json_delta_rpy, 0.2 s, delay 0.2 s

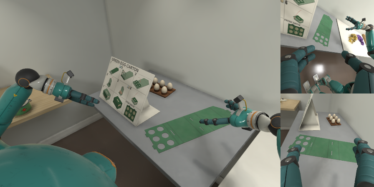R 584 -282 199, 59 68 -43, 80 -58 17, 126, tips 0 -75 146, 12 74 147, -12 74 147. L 399 180 273, 44 -71 -55, -48 -70 52, 66, tips 0 45 146, 12 -38 147, -12 -38 147. Base. Camera -14 -229 644, 76 36 -54, 40 -92 -6

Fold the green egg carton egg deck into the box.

{"right": {"position": {"x": 35.5, "y": -1.5, "z": -32.7}, "rotation": {"roll": 1.4, "pitch": -0.6, "yaw": -5.4}}, "left": {"position": {"x": 8.7, "y": -14.9, "z": -27.2}, "rotation": {"roll": -0.4, "pitch": 5.7, "yaw": 5.6}, "grip": 0.42, "thumb": {"thumb_x": 0.0, "thumb_y": -3.4, "thumb_z": 0.0}, "index": {"index_x": 0.0, "index_y": 1.6, "index_z": 0.0}, "middle": {"middle_x": 0.0, "middle_y": 1.6, "middle_z": 0.0}}}
